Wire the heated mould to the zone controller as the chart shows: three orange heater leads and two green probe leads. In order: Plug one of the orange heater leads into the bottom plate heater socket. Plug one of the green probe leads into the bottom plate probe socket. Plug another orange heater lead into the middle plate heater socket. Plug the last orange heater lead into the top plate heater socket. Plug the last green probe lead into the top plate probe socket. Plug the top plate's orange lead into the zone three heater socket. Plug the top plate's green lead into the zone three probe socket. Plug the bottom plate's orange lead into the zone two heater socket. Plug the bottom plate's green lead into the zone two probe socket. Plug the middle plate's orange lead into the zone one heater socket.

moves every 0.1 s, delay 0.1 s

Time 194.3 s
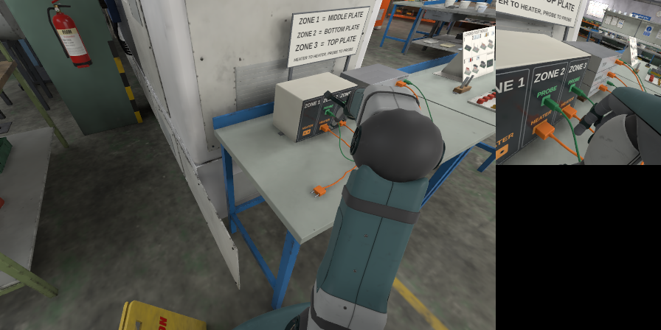C542 R583610430481591537567485573028t516517624i515576625m507543574e549544307 E485542

R474516454491475475500
R474517454491474475500
R474517454492474475500
R475517453493474475500
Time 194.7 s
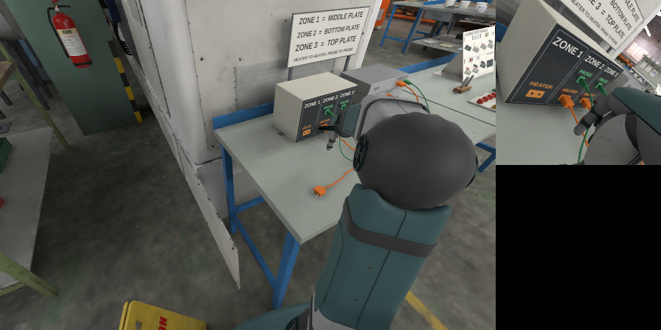C542 R574617410505597523530477593028t516517624i515576625m507543574e543538293 E485542

R476517452493475475500
R477517453493474475500
R478518453493474475500
R478518453494475475500
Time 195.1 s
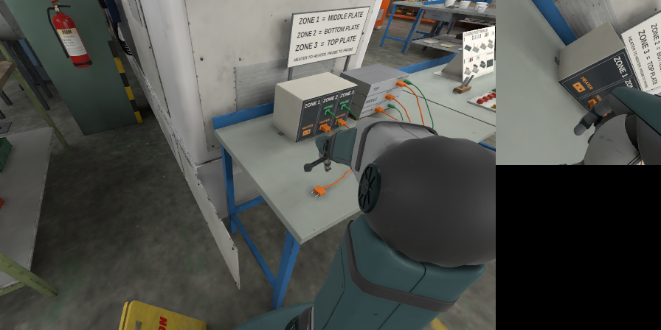C542 R566624390533592521487482597028t516517624i515576625m507543574e538535277 E485542

R481516456495477477500
R484514462496480481500
R491509477497488488500
hold
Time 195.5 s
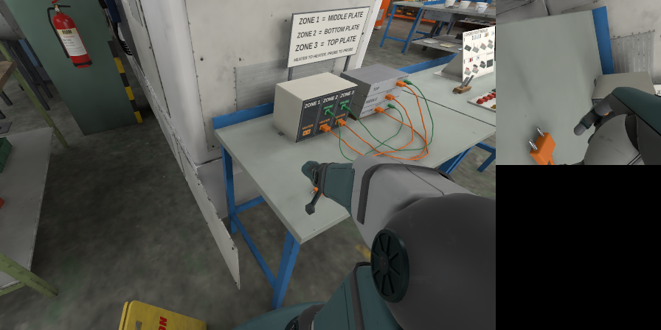C542 R559630373553579530452498588028t516517624i515576625m507543574e535535263 E485542

hold
hold
R499503502500500500500i500501500
R500507505500499499500
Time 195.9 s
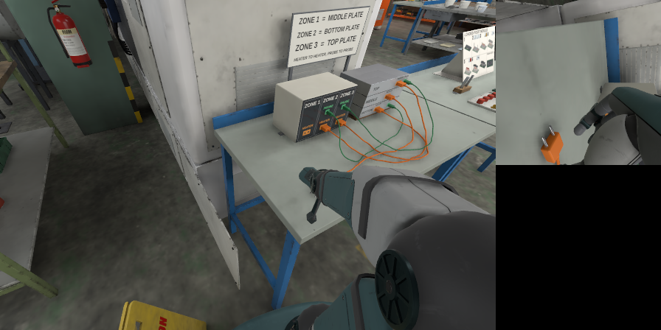C542 R558631370555577531449501586028t516517624i515576625m507543574e535535261 E485542

R501512508501498498500
R502515510
R504515509501500499500
R507514508
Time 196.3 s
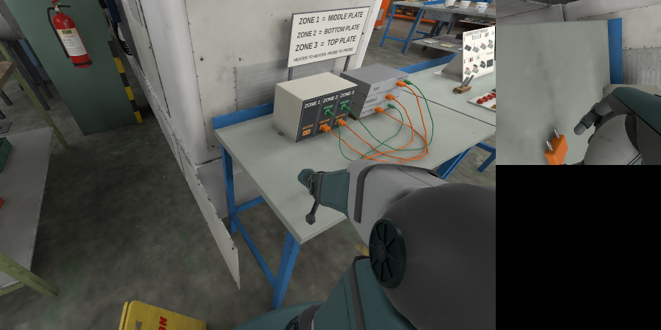C542 R559635373556576533447502585028t516517624i515577625m507543574e536534268 E485542

R508511505501501500500
R507509504500502500500
R504506502500501500500
R502502501
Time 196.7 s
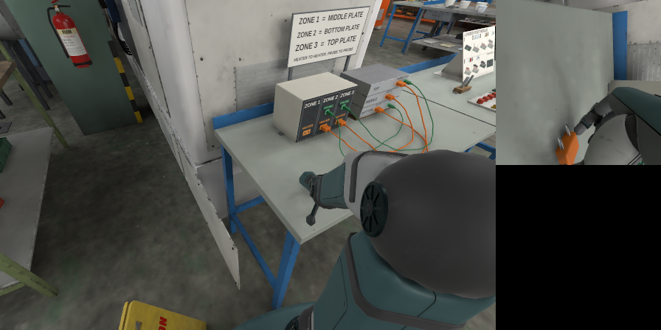C542 R562640376557576532449502586028t516517624i515577625m507543574e538534275 E485542

hold
hold
Rt500505500i500496500
hold
Rt500505500i500496500
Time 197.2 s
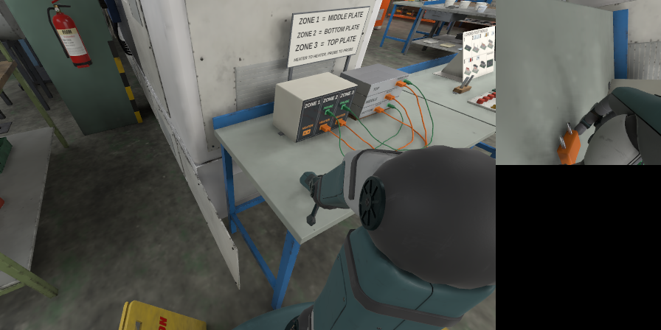C542 R562641376557575533449501586027t515518624i515576625m507543574e538535276 E485542

Rt500504500i500496500
Rt500504500i500496500
Rt500504500i500496500
Rt500504500i500496500
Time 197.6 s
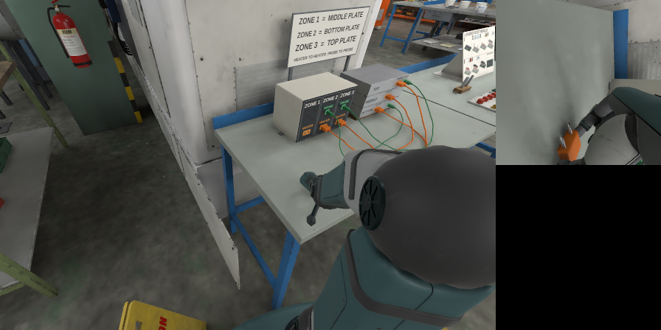C542 R562641376557575532449502586019t515523624i515572625m507543574e538534276 E485542

Rt500504500i500496500
Rt501500500i500499500
Rt501504499i501496499m500500499
Rt501506499i502494499m500500497
Ri501494499
Ri501494499m500500497
Rt500506499i501493499m500500497
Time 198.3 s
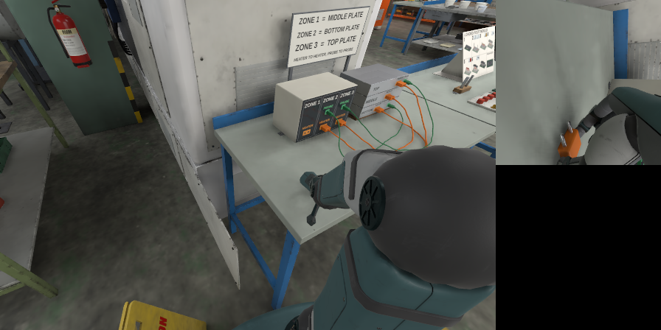C542 R562641376557575532449501586015t515526624i515570625m507543572e538534276 E485542

Rm500500497
R500501501499501501500m500500497
R500500503497504506500m500500497
R499499506494508511500
R499499509493511514500m500501498
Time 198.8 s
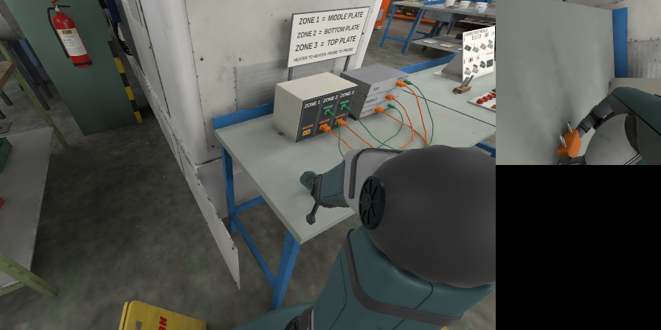C542 R562641376555578530451501587015t515526625i515569625m507543567e538535276 E485542

R499499510493514516500
R499499510493517518500
R499499510494520519500
R499500511496523521500
